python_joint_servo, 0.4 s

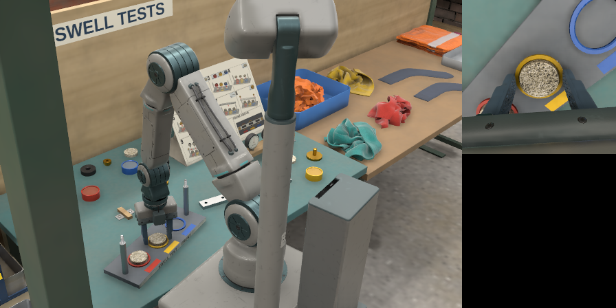R joints 4 37 -3 132 8 11 18, 420 -41 872, 0 0 -100, -53 -85 0, 59. Torso joints 601. Base. Camera -524 888 1967, 51 -68 -53, -80 -61 2
arm.servo_j([0.072, 0.646, -0.047, 2.304, 0.147, 0.195, 0.308])
arm.gripper.move(0.059)
torso.move(0.601)
base.move(0.000, 0.000, 0.000)

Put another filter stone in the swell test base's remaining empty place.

arm.servo_j([0.180, 0.494, -0.071, 2.355, 0.115, 0.296, 0.235])
